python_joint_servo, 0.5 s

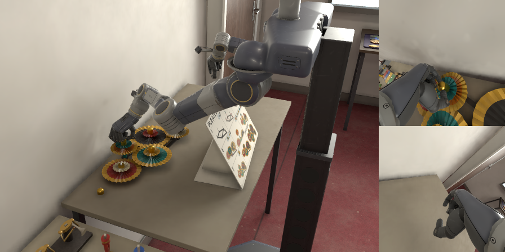R joints 86 59 -85 101 27 -86 67, 438 -480 1000, -1 1 -100, 53 -85 -1, 22, tips 17 21 106, 17 73 107, 7 43 74, -10 40 66, -21 39 60. L joints -7 58 -67 39 16 -81 97, 628 53 881, -1 0 -100, -68 -73 0, 11, tips 17 -27 106, 18 -64 107, 6 -43 71, -10 -40 63, -21 -39 57. Torso joints 682. Base. Camera -148 1166 1735, 34 -79 -50, -92 -40 0
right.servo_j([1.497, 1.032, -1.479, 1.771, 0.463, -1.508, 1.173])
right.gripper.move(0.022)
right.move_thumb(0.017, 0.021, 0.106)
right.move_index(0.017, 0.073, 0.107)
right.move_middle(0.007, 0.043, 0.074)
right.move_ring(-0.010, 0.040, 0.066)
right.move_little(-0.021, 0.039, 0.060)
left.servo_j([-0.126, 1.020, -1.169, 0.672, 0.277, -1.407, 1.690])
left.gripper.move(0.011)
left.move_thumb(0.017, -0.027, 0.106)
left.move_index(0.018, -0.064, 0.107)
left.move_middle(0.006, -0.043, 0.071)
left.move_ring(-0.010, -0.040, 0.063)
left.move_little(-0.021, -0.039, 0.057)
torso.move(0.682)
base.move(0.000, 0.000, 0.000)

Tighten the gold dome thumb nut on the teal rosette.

right.servo_j([1.497, 1.032, -1.480, 1.768, 0.463, -1.505, 1.172])
right.move_middle(0.007, 0.044, 0.073)
left.servo_j([0.281, 0.964, -1.382, 1.021, 0.522, -0.897, 0.771])
left.gripper.move(0.000)
left.move_thumb(0.017, -0.034, 0.104)
left.move_index(0.019, -0.056, 0.104)
left.move_middle(0.006, -0.043, 0.066)
left.move_ring(-0.010, -0.040, 0.058)
left.move_little(-0.021, -0.040, 0.053)
